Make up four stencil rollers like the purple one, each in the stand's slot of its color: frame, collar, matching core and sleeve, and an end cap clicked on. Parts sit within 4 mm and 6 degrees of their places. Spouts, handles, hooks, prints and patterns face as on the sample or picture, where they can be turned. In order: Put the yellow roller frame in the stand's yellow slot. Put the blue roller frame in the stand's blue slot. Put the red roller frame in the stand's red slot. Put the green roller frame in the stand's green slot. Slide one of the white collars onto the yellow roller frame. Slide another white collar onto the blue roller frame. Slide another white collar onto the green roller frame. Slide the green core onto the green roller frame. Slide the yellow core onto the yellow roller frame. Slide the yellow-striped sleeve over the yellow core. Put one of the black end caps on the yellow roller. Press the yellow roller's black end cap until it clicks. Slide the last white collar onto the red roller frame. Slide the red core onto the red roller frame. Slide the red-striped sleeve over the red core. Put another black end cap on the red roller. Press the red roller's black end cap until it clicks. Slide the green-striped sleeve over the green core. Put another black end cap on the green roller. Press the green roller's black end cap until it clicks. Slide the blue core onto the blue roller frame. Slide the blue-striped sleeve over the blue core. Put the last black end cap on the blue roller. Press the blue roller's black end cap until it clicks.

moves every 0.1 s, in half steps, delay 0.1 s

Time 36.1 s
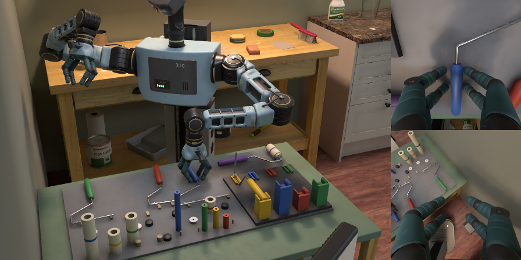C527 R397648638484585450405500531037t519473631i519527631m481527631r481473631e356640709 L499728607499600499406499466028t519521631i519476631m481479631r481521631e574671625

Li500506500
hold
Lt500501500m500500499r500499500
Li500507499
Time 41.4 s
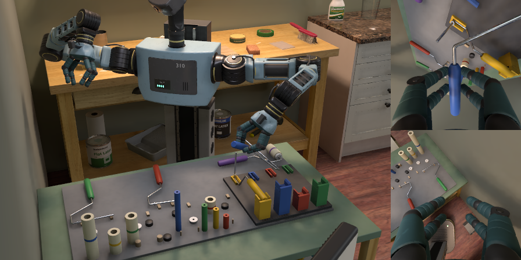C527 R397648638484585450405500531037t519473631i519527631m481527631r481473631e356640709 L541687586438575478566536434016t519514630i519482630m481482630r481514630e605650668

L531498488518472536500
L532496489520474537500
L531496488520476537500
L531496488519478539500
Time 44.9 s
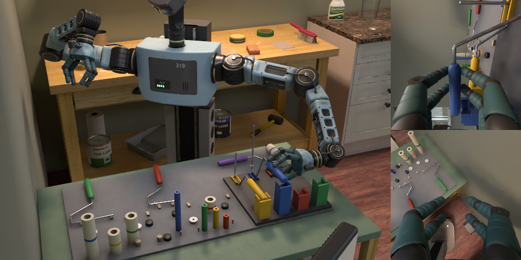C527 R397648637484585450405500531037t519473631i519527631m481527631r481473631e356640709 L563699574406500467500600499017t519514630i519481631m481482630r481515630e602659656

L500516500
L500514500
L500514500
hold
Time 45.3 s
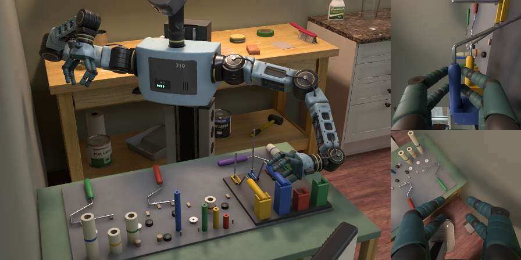C527 R397648638484585450405500531037t519473631i519527631m481527631r481473631e356640709 L563703574406500467500600499017t519514630i519481631m481482630r481515630e601661654

L499504502
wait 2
L501500503t500496499i500507498m500510496r500490496
Lt500501500i500501500m500501500r500501500
L502500504t500502500i500498500m500498500r500502500
Lt500504500i500496500m500496500r500504500
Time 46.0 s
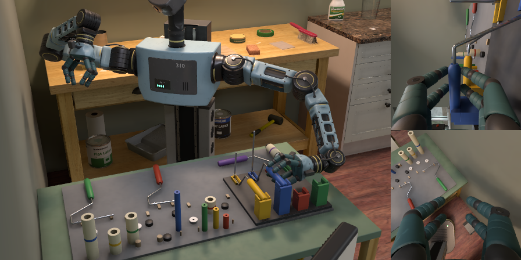C527 R397648638484585450405500531037t519473631i519527631m481527631r481473631e356640709 L563704573406500467500600499019t519515630i519480631m481481631r481516630e600661653

L507498504t500509500i500493500m500493500r500508500
L510498506i500493500m500492500r500508501
L522498511i500497500m500496501
L531498514m500500501
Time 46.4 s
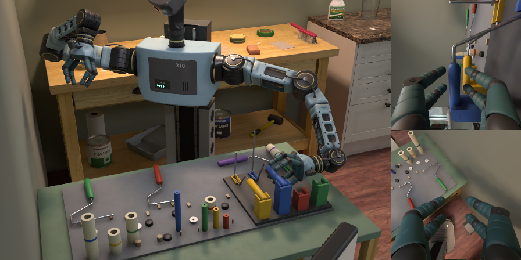C527 R397648637484585450405500531037t519473631i519527631m481527631r481473631e356640709 L565704574406500467500600499034t519524631i519474631m481474631r481523631e600661654

L539498516i500501500m500501500r500502500
L542496516t500501501
L540486515i500501500
L534470513
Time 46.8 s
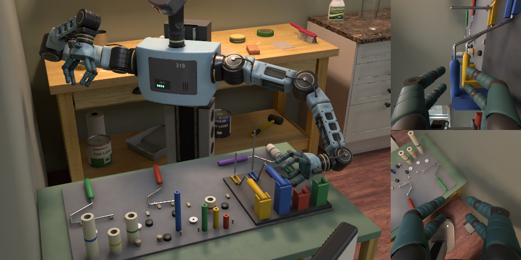C527 R397648638484585450405500531037t519473631i519527631m481527631r481473631e356640709 L571704576406500467500600499035t519525631i519474631m481474631r481525631e601661654

L516436512497500498500
L496408511491500492500
L474402512483502483500
L456416515473504475500
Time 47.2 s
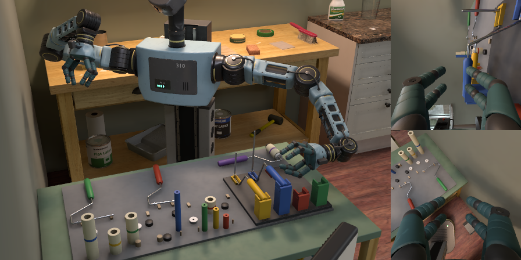C527 R397648637484585450405500531037t519473631i519527631m481527631r481473631e356640709 L573694578406501467503600496035t519526631i519474631m481474631r481525631e603658659

L446438516467504469500e515480556
L441454516464506467500e512488547
L442464514463508464500
L442470514463508464500
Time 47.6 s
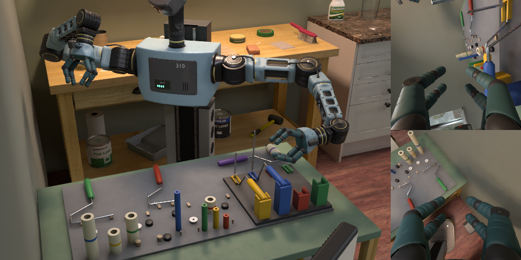C527 R397648638484585450405500531037t519473631i519527631m481527631r481473631e356640709 L565684580406512468520596479035t519526631i519474631m481474631r481525631e605654669

L444476515463510464500
L443480517464512467500
L444482515464514467500
L444484515466514468500
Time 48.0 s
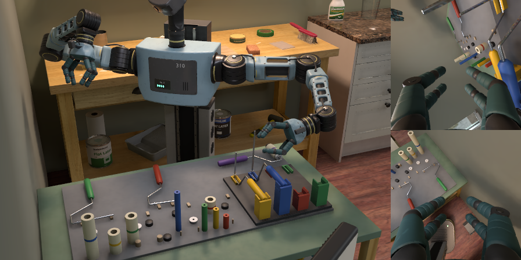C527 R397648638484585450405500531037t519473631i519527631m481527631r481473631e356640709 L555680582408525470536583458035t519526631i519474631m481474631r481525631e606652674

L445484514467516466500
L444486515467516466500
L444488515467518466500
L446492516466520468500
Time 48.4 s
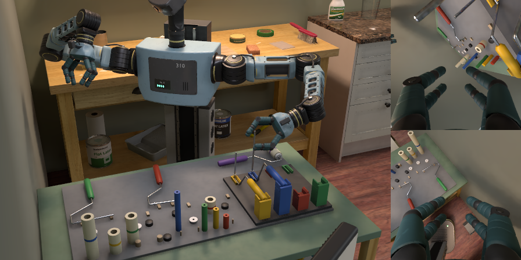C527 R397648638484585450405500531037t519473631i519527631m481527631r481473631e356640709 L546678584411537472546566440035t519526631i519474631m481474631r481525631e606651675

L447494515467520469500
L447496515467522469500
L445498514468522467500
L445500514470524468500
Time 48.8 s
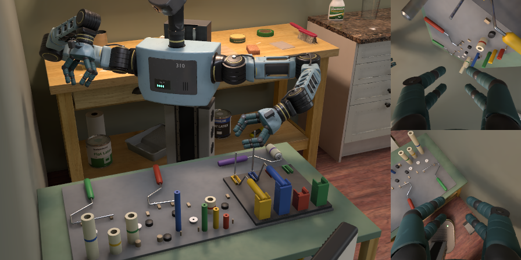C527 R397648638484585450405500531037t519473631i519527631m481527631r481473631e356640709 L538678586416548474548544424035t519526631i519474631m481474631r481525631e606650674

L447502515470526468500
L447504515471526471500
L447508515471528471500
L447510515472528469500
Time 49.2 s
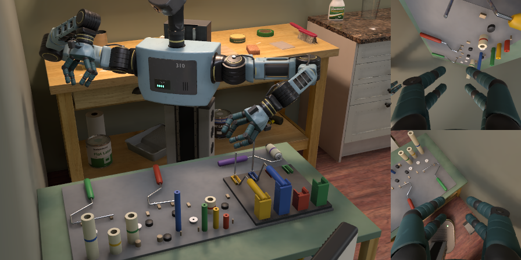C527 R397648638484585450405500531037t519473631i519527631m481527631r481473631e356640709 L529679588422558477542522412035t519526631i519474631m481474631r481525631e605650670

L447512515472530469500
L447512515474530470500
L447514515474532470500
L447516515475532471500
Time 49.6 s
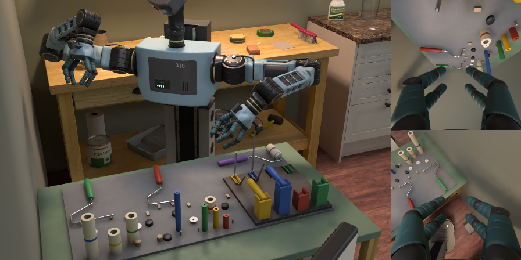C527 R397648638484585450405500531037t519473631i519527631m481527631r481473631e356640709 L520681591430568480528501404035t519526631i519474631m481474631r481525631e604652664

L447518515475534471500
L447520515477534472500
L447520515477536472500
L447522515480536472500
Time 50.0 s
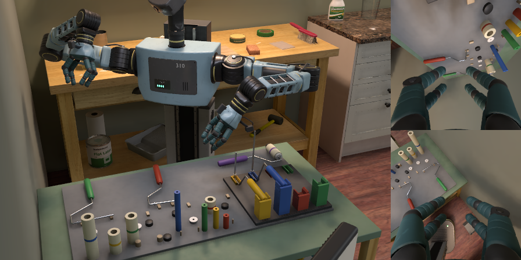C527 R397648638484585450405500531037t519473631i519527631m481527631r481473631e356640709 L511685593438577483508484402035t519526631i519474631m481474631r481525631e601654655

L448522513480536472500e466510433
L448524513481538473500
L448524513483538474500
L447526515483540474500
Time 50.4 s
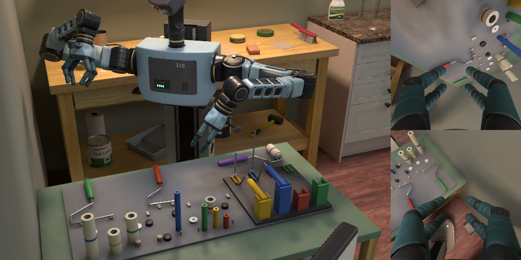C527 R397648638484585450405500531037t519473631i519527631m481527631r481473631e356640709 L503689595448584486484474405035t519526631i519474631m481474631r481525631e596656644

L448528513483540474500
L447528515485540475500
L448528513487540476500
L450528514487542476500
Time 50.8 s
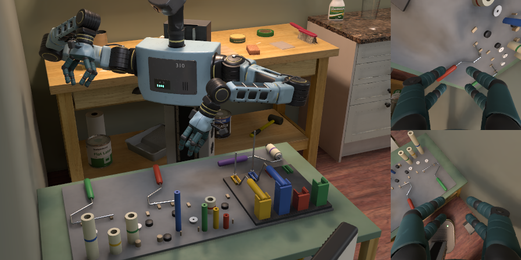C527 R397648638484585450405500531037t519473631i519527631m481527631r481473631e356640709 L494694596458590489458471414035t519526631i519474631m481474631r481525631e587658634

L450528514488542477500
L450528514488542477500e434500451
L449528516491542476500
L450530514491544476500
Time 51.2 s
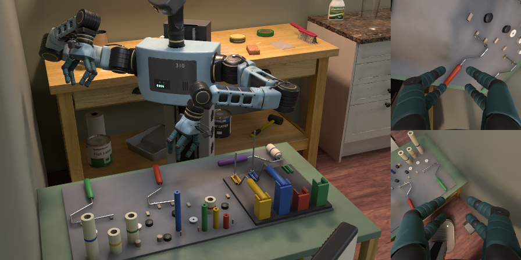C527 R397649638484585450405500531037t519473631i519527631m481527631r481473631e356640709 L486699598469595493435473429035t519526631i519474631m481474631r481525631e577659625

L450530514493544477500
L450530514495544478500
L448532513496544479500
L450536514497546477500
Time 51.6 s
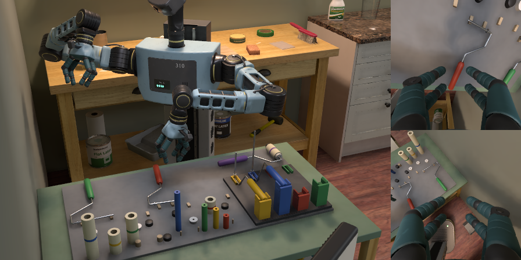C527 R397649638484585450405500531037t519473631i519527631m481527631r481473631e356640709 L478704600480598496416481449035t519526631i519474631m481474631r481525631e565659618

L450544514497546477500
L452550513498544480500
L463552511499532486500
L477548507501522491500
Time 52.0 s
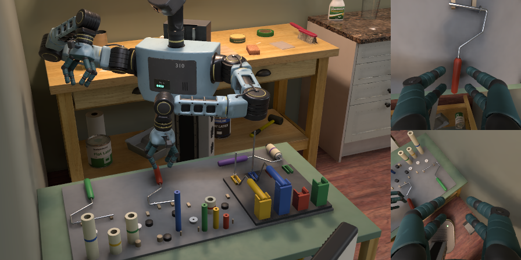C527 R397649638484585450405500531037t519473631i519527631m481527631r481473631e356640709 L469712602492600499404492472035t519526631i519474631m481474631r481525631e551660614

L491534504
hold
hold
hold
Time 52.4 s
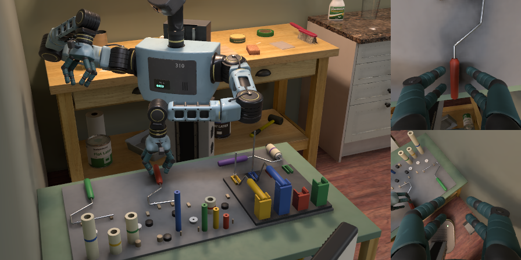C527 R397649638484585450405500531037t519473631i519527631m481527631r481473631e356640709 L467717603495600499402495479035t519526631i519474631m481474631r481525631e546663613

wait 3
L504500500
hold
hold
L503500502
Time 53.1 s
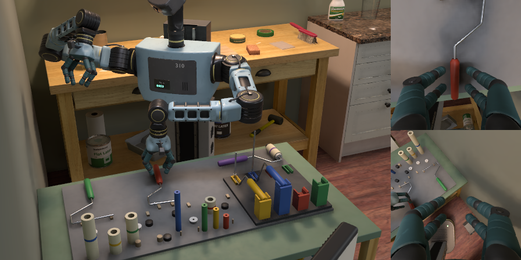C527 R397649638484585450405500531037t519473631i519527631m481527631r481473631e356640709 L467717603495600499402495479035t519526631i519474631m481474631r481525631e546663613

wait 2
Le501484498
Le498462496
Le498444496
Re501496503 Le495436497
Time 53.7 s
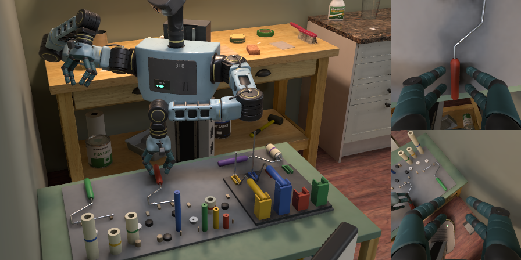C527 R397649638484585450405500531037t519473631i519527631m481527631r481473631e356640709 L467717603495600499402495479035t519526631i519474631m481474631r481525631e546661613

hold
Le496472500
Re500504493
hold
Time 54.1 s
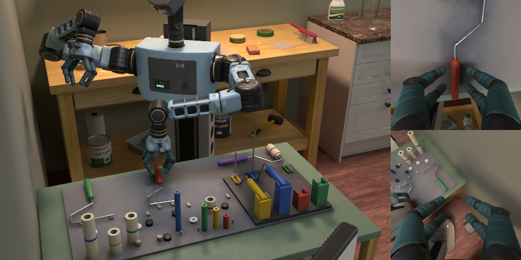C527 R397648638484585450405500531037t519473631i519527631m481527631r481473631e356640710 L467717603495600499402495479035t519526631i519474631m481474631r481525631e546652613

hold
hold
hold
L502516501497500501500
L502532501
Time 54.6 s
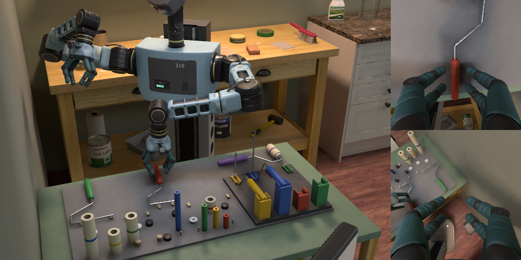C527 R397649638484585450405500531037t519473631i519527631m481527631r481473631e356640709 L467717603495600499402495479035t519526631i519474631m481474631r481525631e546652613

L502546501
L502546501
L502540501
L502530501
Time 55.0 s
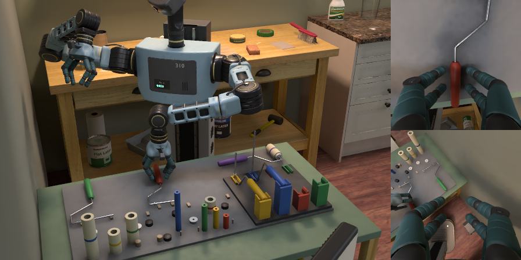C527 R397649638484585450405500531037t519473631i519527631m481527631r481473631e356640709 L467723603495600498402495479035t519526631i519474631m481474631r481525631e545655613

hold
hold
hold
L502500501
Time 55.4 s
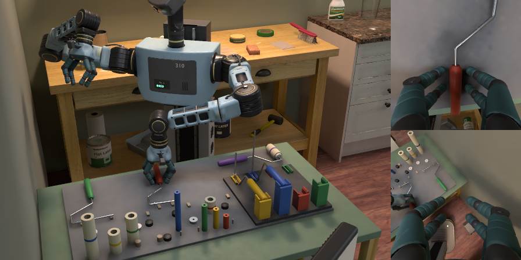C527 R397649638484585450405500531037t519473631i519527631m481527631r481473631e356640709 L467727603495600498402495479035t519526631i519474631m481474631r481525631e545657612

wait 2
Lt500494500i500505500m500510500r500490500
L502502501
Lt500494500i500505500m500505500r500495500
Lt500494500i500506500m500504500r500496500
Lm500500499r500501500
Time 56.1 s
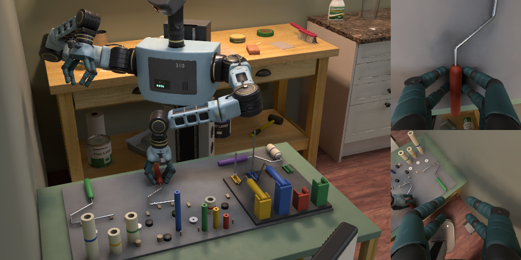C527 R397648638484585450405500531037t519473631i519527631m481527631r481473631e356640709 L468727603495600498402495479027t519519632i519476631m481481631r481519631e545657612

Li500506500m500501500
Lt500499499i500507499r500501500
L499500502m500501500
L499482502t500495498i500508497m500506498r500494498
